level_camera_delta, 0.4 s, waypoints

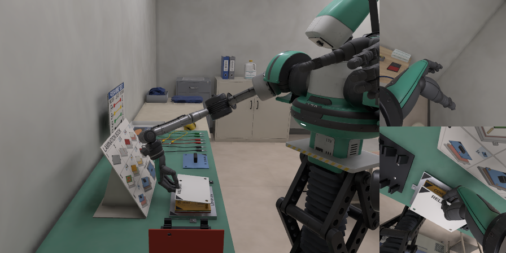R -21 533 1126, 91 40 -12, -40 92 1, 0, tips 20 64 109, 21 73 127, 4 72 126, -12 73 122, -27 80 109. L 206 38 483, -93 29 -24, -22 8 97, 96, tips 15 12 123, 21 -106 124, 4 -106 125, -13 -107 122, -28 -104 102. Base. Camera 623, 0 26 96, 100 -2 0

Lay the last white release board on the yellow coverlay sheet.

R500512500499499503500t503513487i499488498m501490497r499501501l500500500 L500500500 B500500500
